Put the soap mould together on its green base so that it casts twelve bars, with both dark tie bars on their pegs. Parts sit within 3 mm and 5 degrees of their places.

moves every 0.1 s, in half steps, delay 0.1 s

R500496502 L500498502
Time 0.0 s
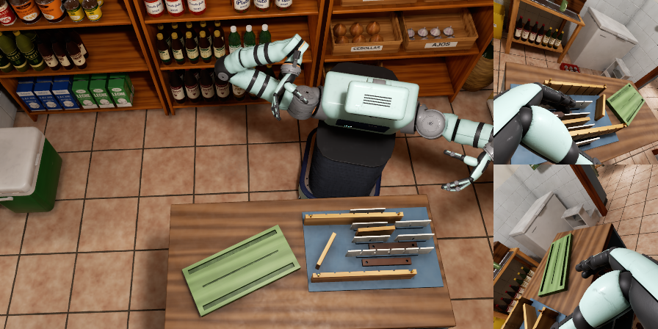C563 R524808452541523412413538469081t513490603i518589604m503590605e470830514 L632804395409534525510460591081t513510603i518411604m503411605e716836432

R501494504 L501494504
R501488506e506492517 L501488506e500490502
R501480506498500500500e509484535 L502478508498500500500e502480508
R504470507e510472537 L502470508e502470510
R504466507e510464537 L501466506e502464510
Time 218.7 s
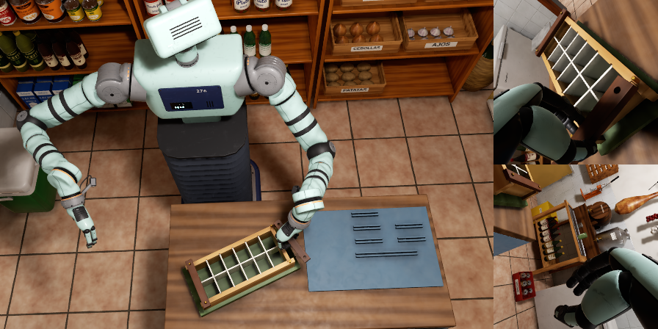C563 R371827354486591461559476423024t513521605i518557605m503557605e317807444 L518842356525597495585480548018t513479605i518448605m503448605e547832425

L468514505501516498500
L484510505
L495502504501502503500
hold
hold
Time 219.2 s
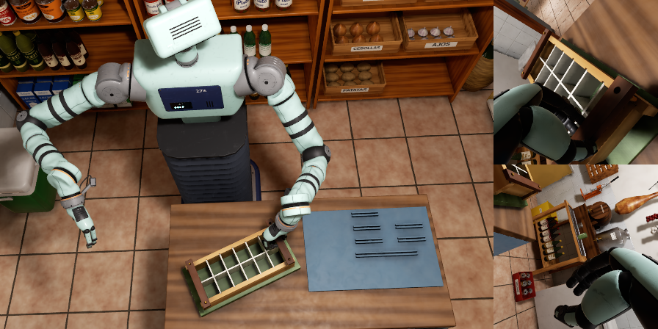C563 R371827354486591461559476423024t513521605i518557605m503557605e317807444 L512845357526596494590479539018t513479605i518448605m503448605e544833424

hold
hold
L501502503499500497500
L501506503497500496500
L501508503497500496500
L501508503
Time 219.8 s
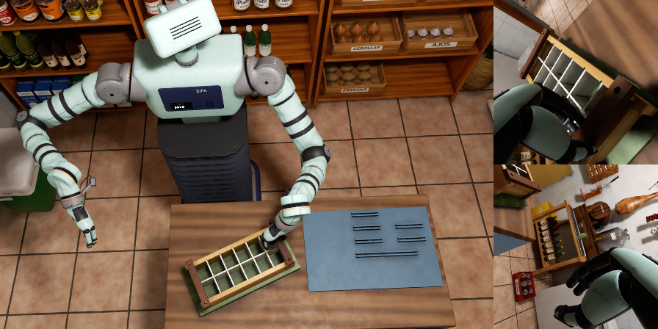C563 R371827354486591461559476423024t513521605i518557605m503557605e317807444 L512846357527596493589478539018t513479605i518448605m503448605e544834425

L501506503498500499500
L501506503
L503504504500504500500
L503500504499506502500
L504500502501502503500
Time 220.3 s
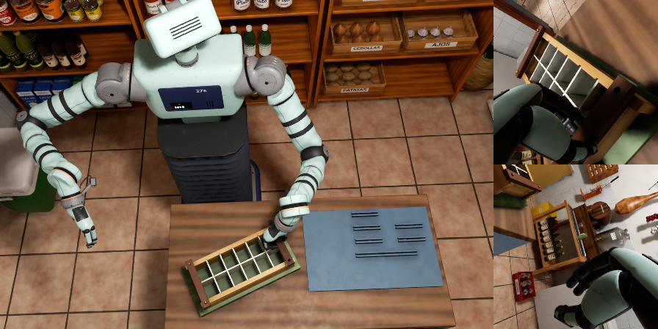C563 R371827354486591461559476423024t513521605i518557605m503557605e317807444 L512848357528596492590477537018t513479605i518448605m503448605e543836426

L504502502503498506500
L505502503501496510500
L507502504497496514500
L507502504494498519500
L505502503491502525500e486526522
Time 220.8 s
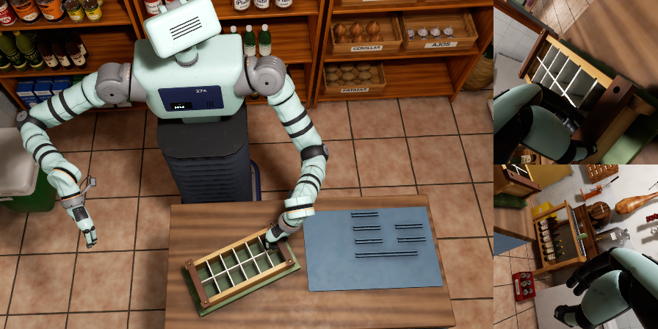C563 R371827354486591461559476423024t513521605i518557605m503557605e317807444 L513850357518598492591486539018t513478605i518448605m503448606e543838429

L505500503493502517500
hold
L501498503
hold
hold
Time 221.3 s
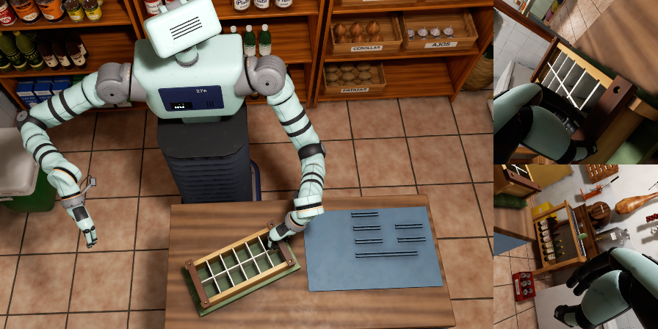C563 R371827354486591461559476423024t513521605i518557605m503557605e317807444 L513850357509599488592497539018t513478605i518448605m503448606e542840431

L501502503499500502500
L501506503498502504500
L501506503498502504500
L502506501
Lt499492498m501505498
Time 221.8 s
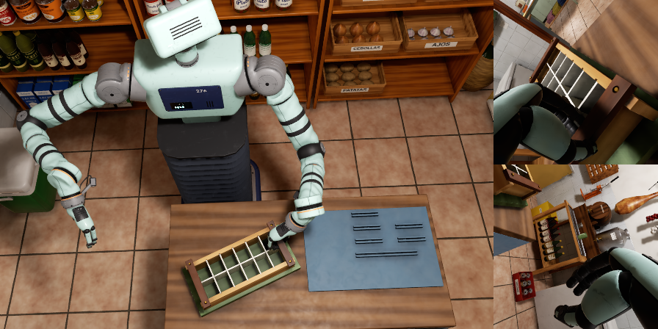C563 R371827354486591461559476423024t513521605i518557605m503557605e317807444 L513852357507599487592499538018t513478605i518448605m503448606e541842432

hold
L501498503
hold
Lt499494498i499503499m500503498
Lt500498500i500501500m500501500
Lt500501500i500499500m500499500
Lt500501500i500498500m500499500
Lt500502500i500498500m500498500
Lt500502500i500497500m500497500
Lt500505500i500493500m500493500
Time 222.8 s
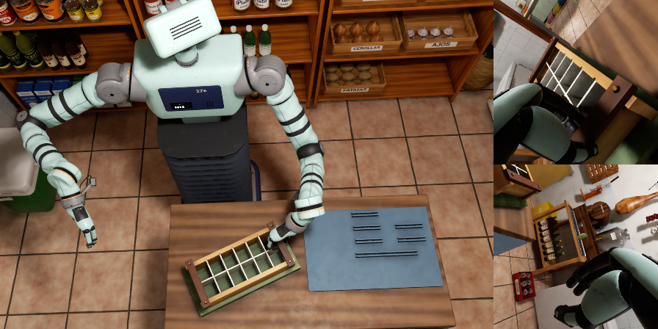C563 R371827354486591461559476423024t513521605i518557605m503557605e317807444 L513853357507599487592499538023t513481605i518445605m504446605e541842432

Lt500508500i500489500m500488500
Lt500506500i500491500
Lt500503500
hold
hold
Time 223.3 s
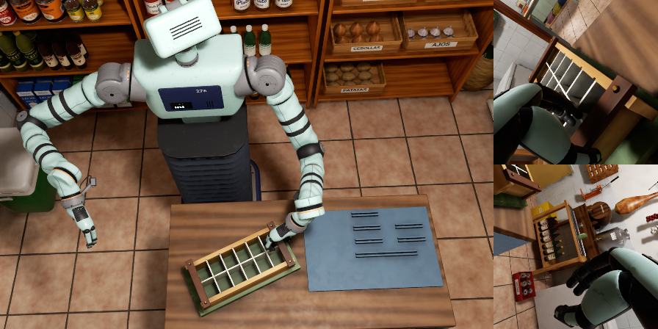C563 R371827354486591461559476423024t513521605i518557605m503557605e317807444 L513853357507599487592499538041t513487605i518435605m504434606e541842432

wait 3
L501496503
L501490503
L501464503500498500500
L504438502497494501500
L508438502491484504500e512488495
L514448503487474507500e501504510
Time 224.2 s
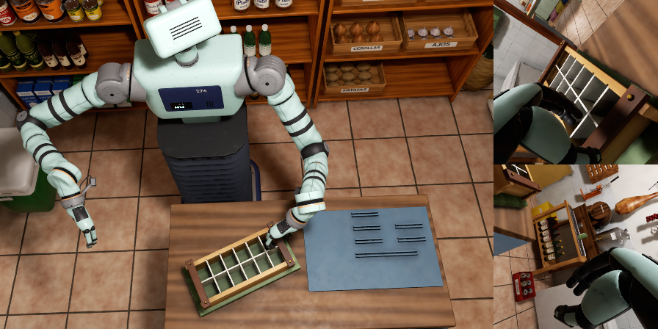C563 R371827354486591461559476423024t513521605i518557605m503557605e317807444 L514842357506599484590501544041t513487605i518435605m504434606e544839431

L522454505484468507500e502510517
L528456504483466506500e501512519
L535462503482468504500e499512518
L538468502483468502500e498512520
L539472503483466502500e494514519
